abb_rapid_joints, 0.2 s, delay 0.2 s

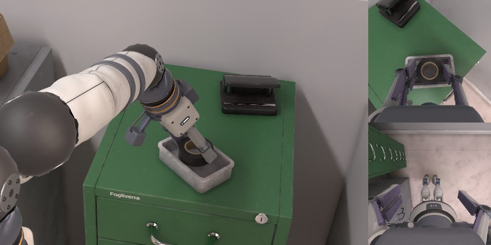R joints 154 8 92 86 -44 -100 84, 280 27 185, 0 0 -100, 0 -100 0, 120. L joints 149 -9 -71 104 75 -48 -48, 400 545 60, 36 38 -85, 72 -69 0, 61. Torso joints 403. Camera 467 -279 736, -9 79 -61, 99 16 6
T_ROB_R: MoveAbsJ [154.3,7.5,92.3,85.7,-43.9,-100.1,83.5], vmax, fine, tool0;
T_ROB_R: g_MoveTo 120.0;
T_ROB_L: MoveAbsJ [149.2,-8.9,-70.6,104.1,75.3,-47.8,-48.1], vmax, fine, tool0;
T_ROB_L: g_MoveTo 60.6;
Set_torso [403.5];

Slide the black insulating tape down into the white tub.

T_ROB_L: MoveAbsJ [148.9,-8.5,-69.3,105.0,76.8,-46.3,-49.6], vmax, fine, tool0;
T_ROB_L: g_MoveTo 50.0;
